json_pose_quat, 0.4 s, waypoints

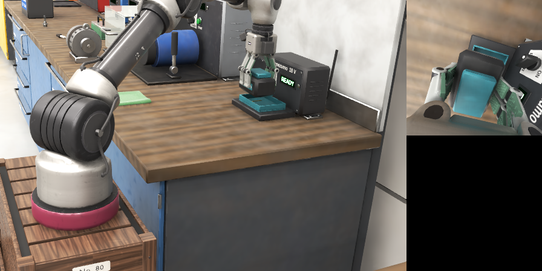R 905 276 101, -1 0 -100, 100 -1 -1, 74. Camera 57 -1091 521, 41 84 -36, 90 -42 5
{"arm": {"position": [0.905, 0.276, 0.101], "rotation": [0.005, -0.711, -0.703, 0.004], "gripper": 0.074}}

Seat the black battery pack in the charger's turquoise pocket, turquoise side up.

{"arm": {"position": [0.907, 0.277, 0.103], "rotation": [0.000, -0.709, -0.705, 0.005], "gripper": 0.064}}
